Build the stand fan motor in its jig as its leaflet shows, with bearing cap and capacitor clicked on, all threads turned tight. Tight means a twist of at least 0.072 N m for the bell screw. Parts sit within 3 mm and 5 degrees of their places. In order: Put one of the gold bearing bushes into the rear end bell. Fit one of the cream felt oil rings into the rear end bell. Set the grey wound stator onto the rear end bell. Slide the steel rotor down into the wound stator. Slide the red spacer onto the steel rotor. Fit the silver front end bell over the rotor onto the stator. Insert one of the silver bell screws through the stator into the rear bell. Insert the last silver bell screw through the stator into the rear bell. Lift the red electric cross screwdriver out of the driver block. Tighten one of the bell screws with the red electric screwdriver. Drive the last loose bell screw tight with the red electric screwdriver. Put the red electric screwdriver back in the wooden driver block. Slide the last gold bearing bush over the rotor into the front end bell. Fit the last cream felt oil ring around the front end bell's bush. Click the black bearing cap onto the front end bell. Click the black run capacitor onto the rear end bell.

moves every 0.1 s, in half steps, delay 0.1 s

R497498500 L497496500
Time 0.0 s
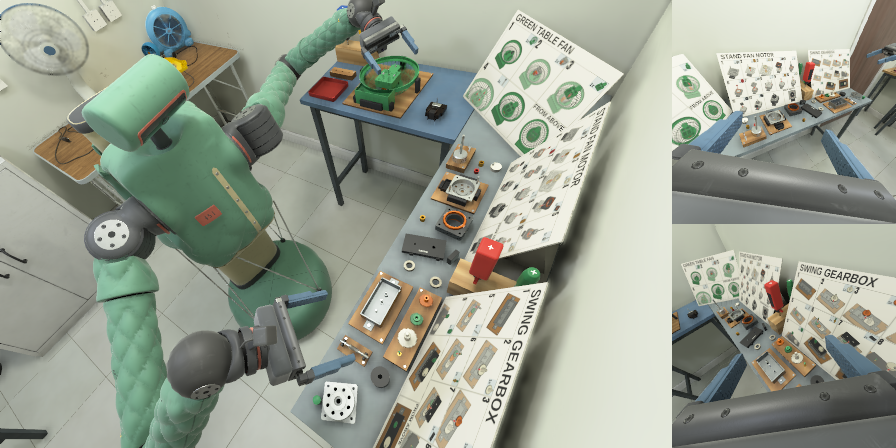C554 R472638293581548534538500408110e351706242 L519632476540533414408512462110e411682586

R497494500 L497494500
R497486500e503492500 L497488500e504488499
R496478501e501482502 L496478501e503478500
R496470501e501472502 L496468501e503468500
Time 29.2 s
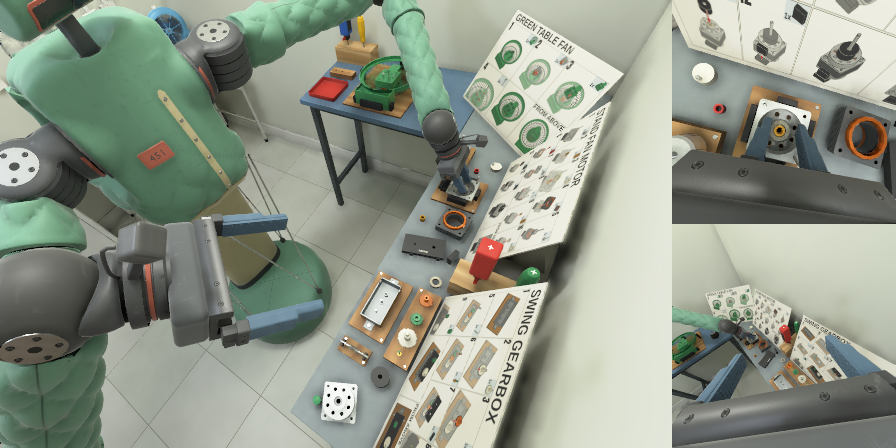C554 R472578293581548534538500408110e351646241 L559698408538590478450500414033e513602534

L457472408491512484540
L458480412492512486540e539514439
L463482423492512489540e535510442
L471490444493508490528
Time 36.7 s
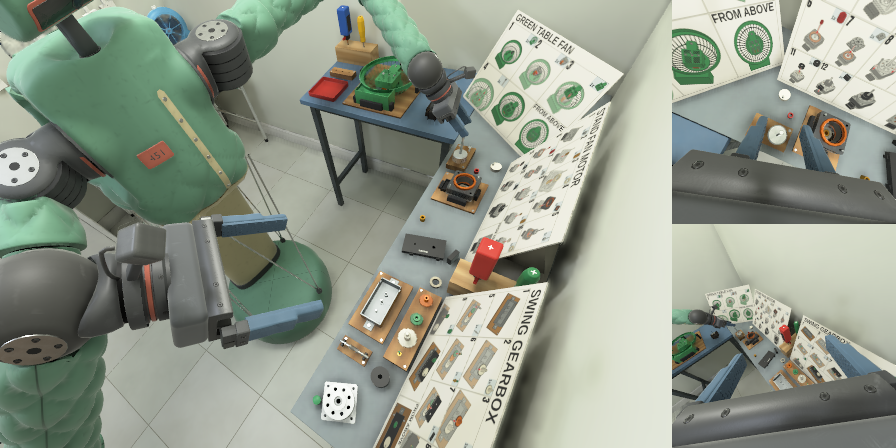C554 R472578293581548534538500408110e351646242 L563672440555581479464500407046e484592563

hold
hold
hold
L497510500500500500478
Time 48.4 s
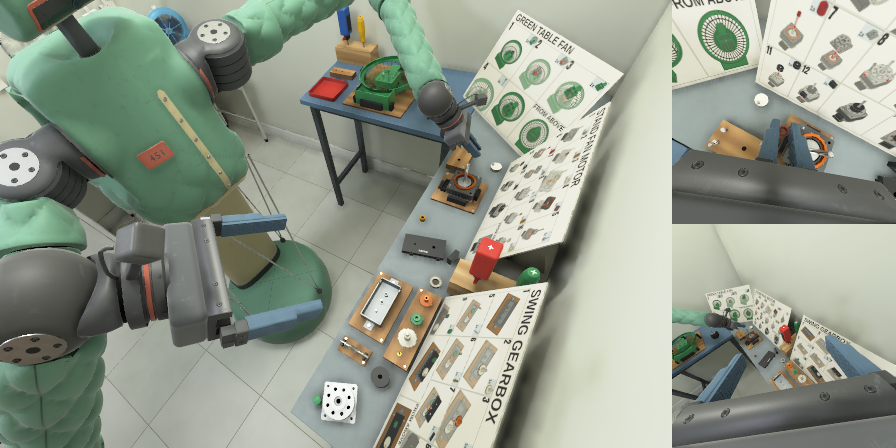C554 R472578293581548534538500408110e351646242 L566678421557580483470501405014e502597547

L454462454
L464474467500504500500
L473484477
L483496487
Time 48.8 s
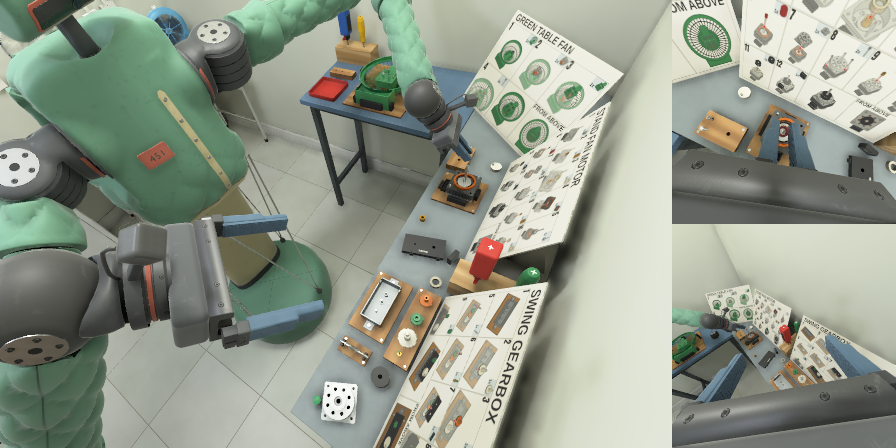C554 R472578293581548534538500408110e351646242 L558671412557580481467501406014e506598544

L490504493
L495506496e513500488
L496504498e510500490
Le510502493
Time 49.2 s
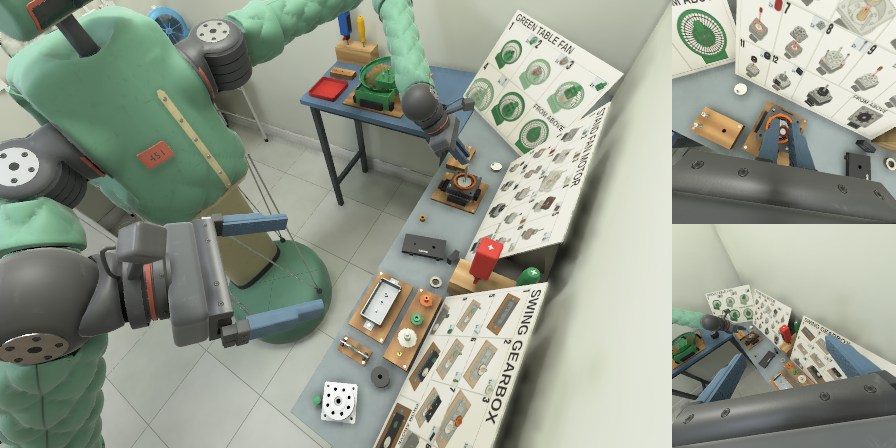C554 R472578293581548534538500408110e351646242 L556672410557580481467501406014e507598542

hold
hold
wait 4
L500496500
L505498496
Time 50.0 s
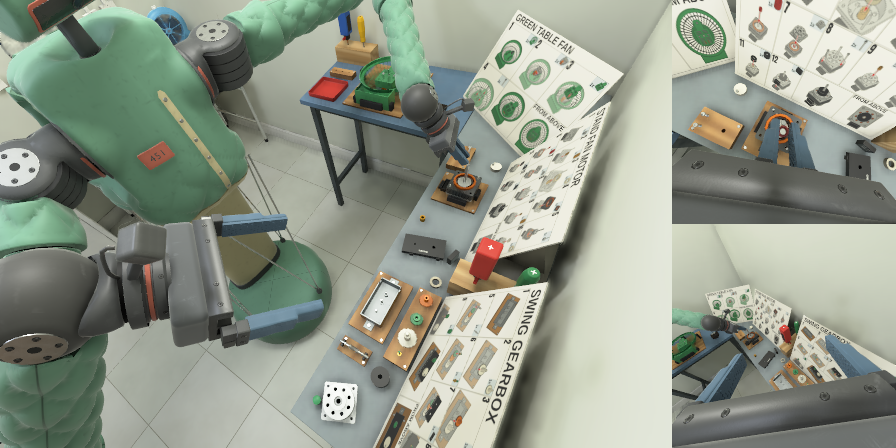C554 R472578293581548534538500408110e351646241 L556672410557580481467501406014e507598542

L506498495
L506498495
L508498497
L506498498
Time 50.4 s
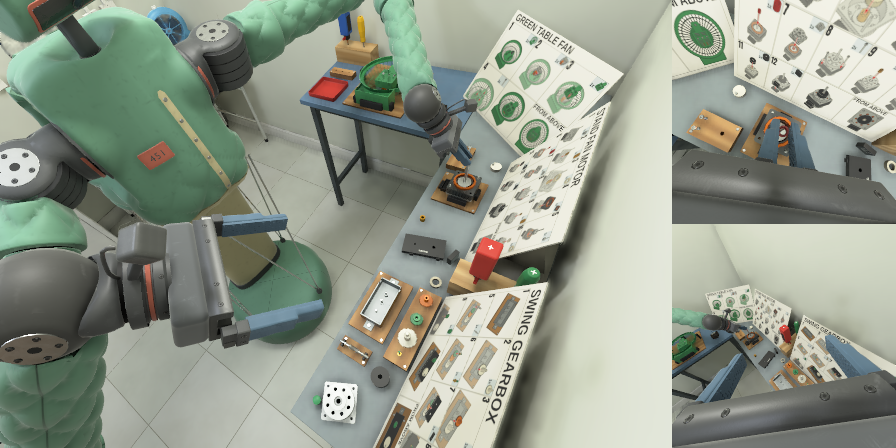C554 R472578293581548534538500408110e351646241 L558673409557580481467501406014e508598541

L503498498
L502500499
hold
L497500500
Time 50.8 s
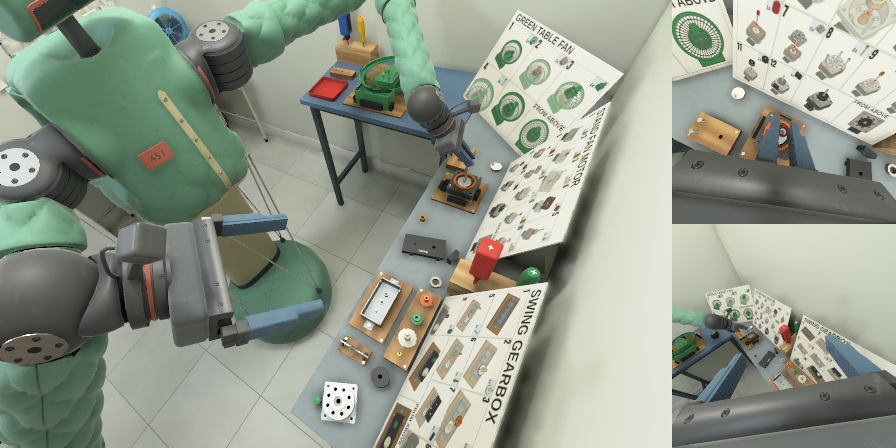C554 R472578293581548534538500408110e351646241 L559673409557580481467501406014e508598541

hold
L496500501
L496500501
L497502500
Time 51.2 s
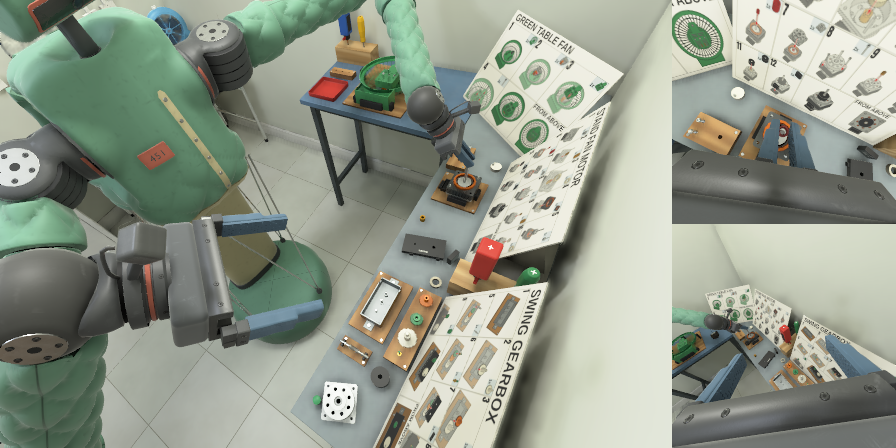C554 R472578293581548534538500408110e351646241 L559674409557580481467501406014e508599540

L497504500
L498504501
hold
L497496500
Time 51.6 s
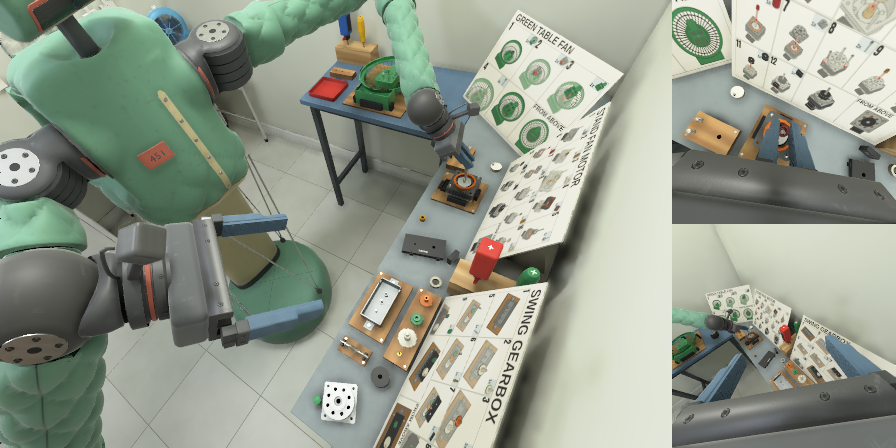C554 R472578293581548534538500408110e351646241 L559675409557580481467501406014e509599540

hold
hold
L497508500
L497524500
L497538500
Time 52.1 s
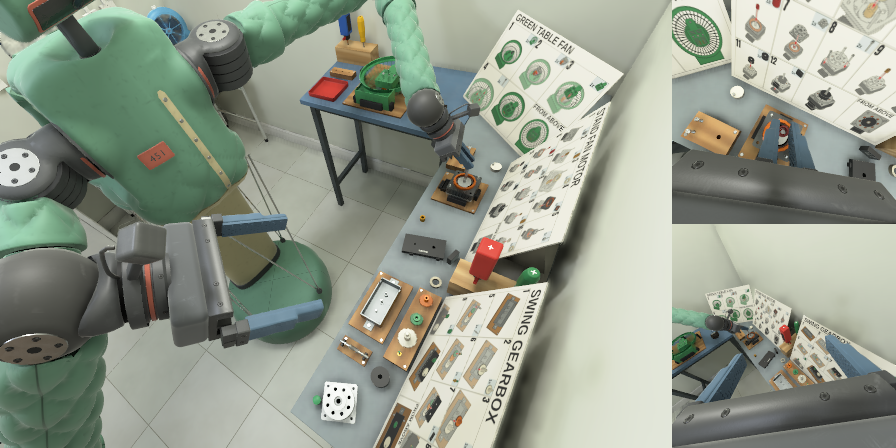C554 R472578293581548534538500408110e351646241 L559676409557580481467501406014e509599540

L498548501
L497550500
L497544500e518508477
L496530501
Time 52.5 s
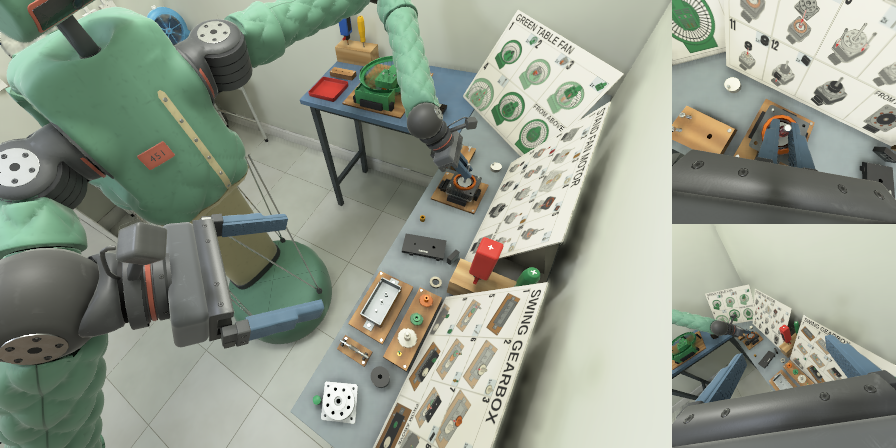C554 R472578293581548534538500408110e351646241 L559687409557580481467501406014e511601538

L497514500499500498510
L496508501500500500505
hold
hold
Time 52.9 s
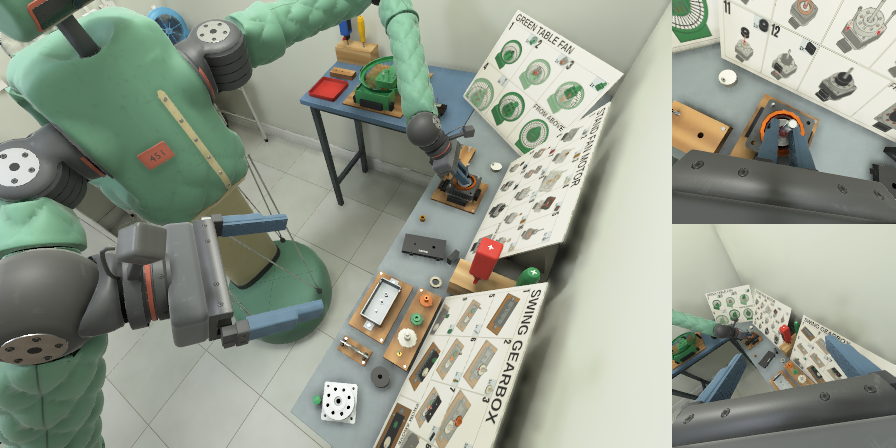C554 R472578293581548534538500408110e351646241 L559692409557580481467500406014e512602536

hold
hold
L490478503
L478458507
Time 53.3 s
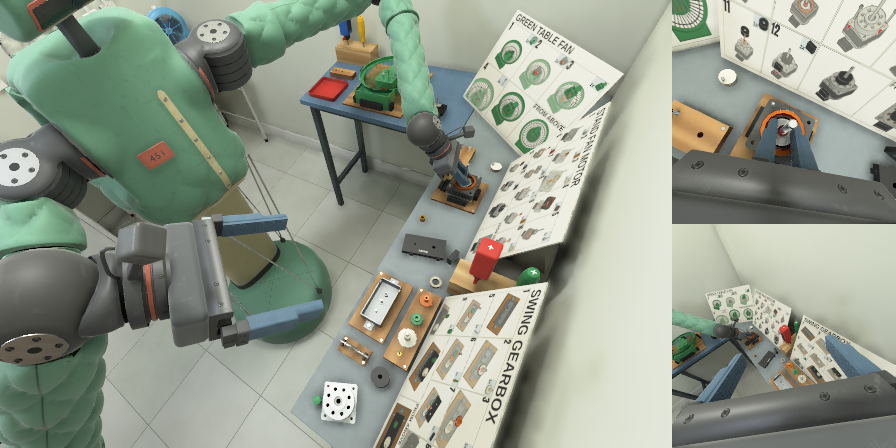C554 R472578293581548534538500408110e351646242 L559692409557580481467501406019e512602536

L458438511
L439430505
L428444476
L430470442499502498540
